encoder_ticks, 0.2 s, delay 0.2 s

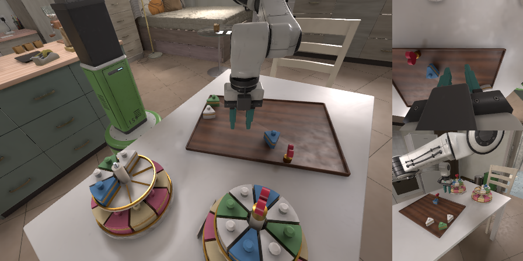R joints -47 74 106 105 -71 -79 -2, 723 -61 133, 0 0 -100, -86 -51 0, 34. Torso joints 490. Base. Camera 894 -450 484, -50 56 -66, 80 60 -10
1509,2892,3252,3243,1245,1145,2023,34,490,0,0,2048

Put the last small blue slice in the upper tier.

1455,2888,3256,3092,1218,1194,2263,34,490,0,0,2048
